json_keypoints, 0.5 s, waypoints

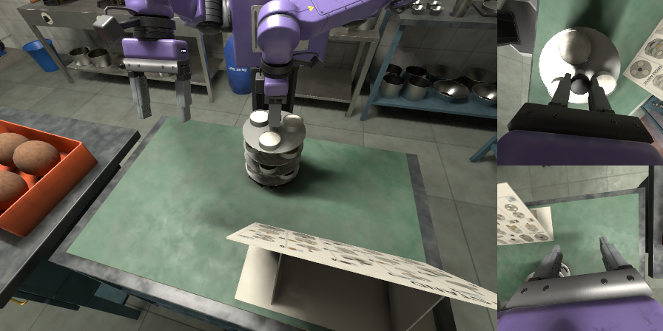R 629 -261 343, 42 -7 -91, -17 -99 0, 72. L 504 -41 224, 1 0 -100, 100 -7 1, 34. Camera 979 -84 613, -63 -4 -78, -1 100 -5
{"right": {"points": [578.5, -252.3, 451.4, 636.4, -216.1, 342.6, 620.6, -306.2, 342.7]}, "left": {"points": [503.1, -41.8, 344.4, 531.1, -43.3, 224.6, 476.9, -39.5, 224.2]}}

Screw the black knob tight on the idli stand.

{"right": {"points": [577.3, -251.6, 451.7, 635.3, -215.4, 343.0, 619.5, -305.6, 343.1]}, "left": {"points": [503.8, -41.6, 345.0, 507.0, -50.8, 225.0, 501.3, -31.5, 225.1]}}
